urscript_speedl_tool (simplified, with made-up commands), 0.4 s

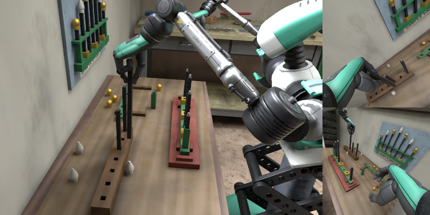R 174 337 1320, -5 91 -42, -87 -24 -42, 43, tips 15 18 124, 24 75 126, 6 76 125, -10 41 66, -21 39 60. L -72 310 720, 0 100 3, 99 0 -13, 1, tips 15 -35 124, 17 -58 125, 7 -45 63, -10 -42 56, -22 -41 51. Base. Camera 615, 2 48 88, 100 -5 0

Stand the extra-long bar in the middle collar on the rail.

right: speedl(in_tool([0.000, 0.000, 0.000, 0.00, 0.00, 0.00]), a=5)
right: rq_move(141)
right: set_thumb([0.000, 0.000, 0.000])
right: set_index([0.000, 0.000, 0.000])
right: set_middle([0.000, 0.000, 0.000])
right: set_ring([0.000, 0.000, 0.000])
right: set_little([0.000, 0.000, 0.000])
left: speedl(in_tool([0.195, 0.127, -0.015, 0.00, -0.03, -0.07]), a=5)
left: rq_move(255)
left: set_thumb([0.000, 0.000, 0.000])
left: set_index([0.000, 0.000, 0.000])
left: set_middle([0.000, 0.000, 0.000])
left: set_ring([0.000, 0.000, 0.000])
left: set_little([0.000, 0.000, 0.000])
set_base([0.000, 0.000, 0.000])
